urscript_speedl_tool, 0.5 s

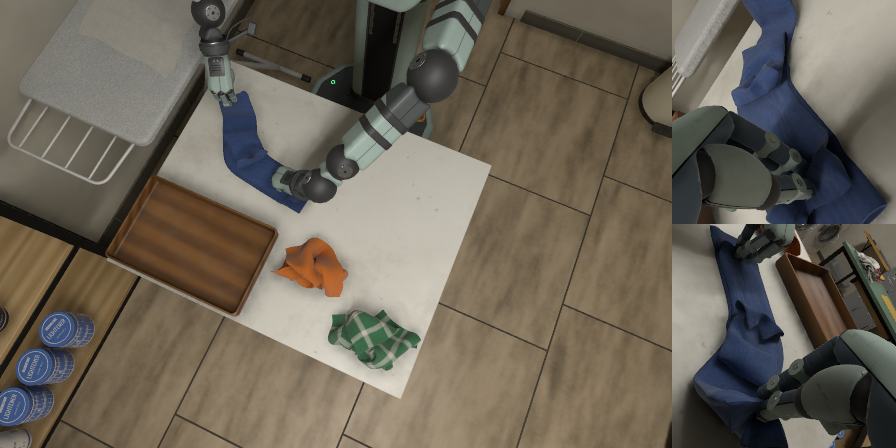R -256 983 584, 0 100 -6, 5 -6 -100, 0, tips 12 34 106, 20 42 106, 5 44 106, -8 34 49. L -113 1047 382, 1 100 0, 85 -1 -52, 0, tips 13 -31 106, 20 -42 106, 7 -42 107, -9 -36 47. Base. Camera 1065, -1 96 27, 100 1 0

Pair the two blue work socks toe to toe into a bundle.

speedl(in_tool([0.024, 0.151, -0.013, 0.35, -0.01, -0.45]), a=5) # right
rq_move(255) # right
set_thumb([0.000, 0.000, 0.000]) # right
set_index([0.000, 0.000, 0.000]) # right
set_middle([0.000, 0.000, 0.000]) # right
set_ring([0.000, 0.001, -0.003]) # right
speedl(in_tool([-0.001, 0.000, 0.001, 0.00, 0.00, 0.00]), a=5) # left
rq_move(254) # left
set_thumb([0.000, 0.000, 0.000]) # left
set_index([0.000, 0.000, 0.000]) # left
set_middle([0.000, 0.000, 0.000]) # left
set_ring([0.000, 0.000, 0.000]) # left
set_base([0.000, 0.000, 0.000])
